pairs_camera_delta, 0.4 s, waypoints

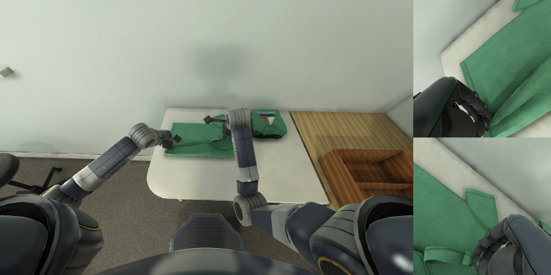R 93 -12 687, -1 67 74, 5 -74 67, 0, tips 15 43 123, 21 55 125, 4 53 124, -13 50 122, -27 52 110. L -186 49 678, -1 67 75, -6 75 -66, 0, tips 15 -46 121, 21 -54 125, 4 -57 124, -12 -52 122, -27 -55 109. Base. Head 0 54. Camera 1419, 0 -59 -81

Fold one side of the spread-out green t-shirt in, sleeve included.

R: position x=+1 y=+6 z=+27 rotation rx=-5.5 ry=-0.3 rz=+0.2 thumb thumb_x=+1 thumb_y=+11 thumb_z=-5 index index_x=-1 index_y=-10 index_z=-4 middle middle_x=+0 middle_y=-1 middle_z=-1 ring ring_x=+0 ring_y=+1 ring_z=+0 little little_x=+0 little_y=+0 little_z=+0 | L: position x=+0 y=-2 z=+11 rotation rx=-5.8 ry=-0.4 rz=+0.3 thumb thumb_x=+2 thumb_y=-7 thumb_z=-3 index index_x=-1 index_y=+6 index_z=-2 middle middle_x=+0 middle_y=+3 middle_z=-1 ring ring_x=+0 ring_y=+0 ring_z=+0 little little_x=+0 little_y=+0 little_z=+0 | head pan=-0.1 tilt=+0.0
